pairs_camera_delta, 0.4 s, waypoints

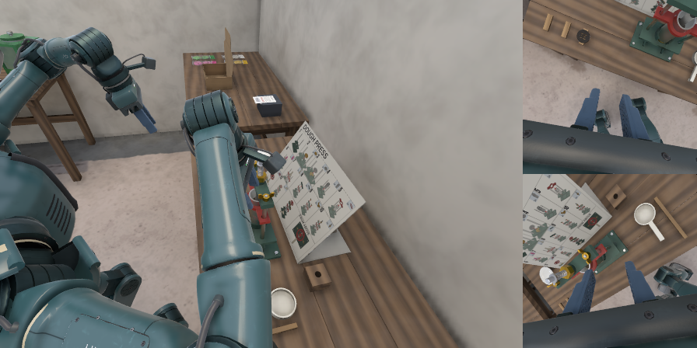R -23 38 518, 23 57 79, -22 82 -52, 44. L -298 -133 679, 26 62 74, 38 64 -67, 30. Base. Camera 749, 5 -74 -67

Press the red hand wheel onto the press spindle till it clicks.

R: position x=+0 y=+0 z=+0 rotation rx=-0.1 ry=+0.0 rz=+0.0 | L: position x=+0 y=+0 z=+0 rotation rx=+0.0 ry=+0.1 rz=+0.0 | base forward=+22 left=+64 turn_left=-13.5
